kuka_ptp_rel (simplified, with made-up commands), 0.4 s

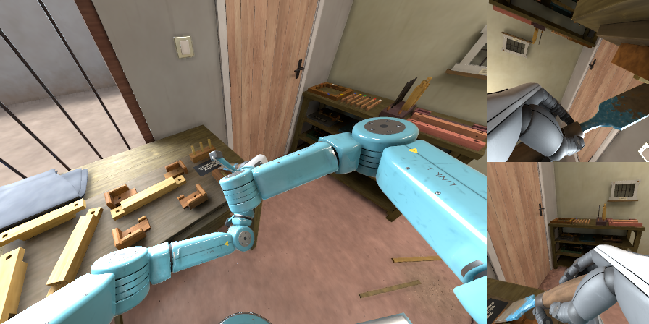R joints 92 18 -104 116 30 -111 173, 521 -78 200, 65 24 -72, 43 -90 8, 28, tips 15 22 124, 21 65 126, 4 66 126. L joints 48 0 -91 68 -79 -68 13, 552 -64 160, 82 32 46, -37 93 0, 11, tips 16 -28 124, 16 -63 125, 6 -45 63. Torso joints 315. Base. Head -9 43. Camera 148 -12 576, 72 -11 -68, -15 -99 0

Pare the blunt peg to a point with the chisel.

R: PTP_REL {A1 0.23, A2 0.03, A3 0.33, A4 0.17, A5 0.29, A6 -0.21, A7 -0.21}
R: GRIP(10.8)
R: SET_thumb({thumb_x 1.1, thumb_y 14.8, thumb_z -5.1})
R: SET_index({index_x -0.2, index_y -9.8, index_z -3.3})
R: SET_middle({middle_x 0.9, middle_y -6.2, middle_z -2.1})
L: PTP_REL {A1 0.12, A2 0.12, A3 0.20, A4 0.55, A5 0.22, A6 0.14, A7 -0.50}
L: GRIP(0.0)
